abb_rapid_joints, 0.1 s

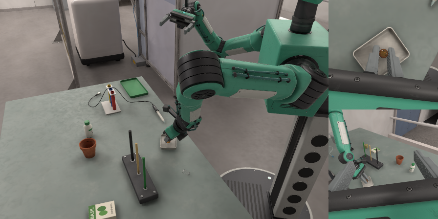R joints 49 42 -19 119 -79 60 -26, 544 -128 1226, 29 94 -17, 95 -26 18, 110. L joints -67 146 28 126 -158 30 97, 513 166 827, 43 -31 -85, -59 -81 0, 15. Torso joints 614. Camera 375 1028 1569, 15 -82 -56, -98 -18 0
T_ROB_R: MoveAbsJ [49.5,42.1,-19.0,119.3,-79.4,60.1,-25.8], vmax, fine, tool0;
T_ROB_R: g_MoveTo 110.0;
T_ROB_L: MoveAbsJ [-66.7,146.3,28.0,125.5,-158.4,30.1,97.2], vmax, fine, tool0;
T_ROB_L: g_MoveTo 15.3;
Set_torso [613.8];

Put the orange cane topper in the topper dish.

T_ROB_L: MoveAbsJ [-66.5,146.3,27.9,125.4,-158.3,29.9,97.1], vmax, fine, tool0;
T_ROB_L: g_MoveTo 36.3;
